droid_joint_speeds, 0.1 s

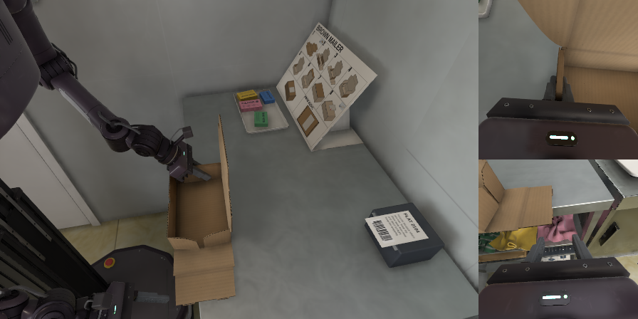R joints -20 45 -68 91 60 -11 47, 271 -247 785, 83 -3 -56, -4 -100 -1, 55. L joints -11 26 -48 100 32 -41 25, 409 110 825, 66 -3 -75, -4 -100 0, 9. Torso joints 871. Base. Camera 417 -467 1456, 12 70 -71, 98 -19 -2

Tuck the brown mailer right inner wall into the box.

[0.02, -0.03, 0.01, -0.05, -0.02, 0.01, 0.01, 0.50, 0.00, 0.00, 0.00, 0.00, 0.00, 0.00, 0.00, 1.00, -0.001, 0.000, 0.000, 0.00]
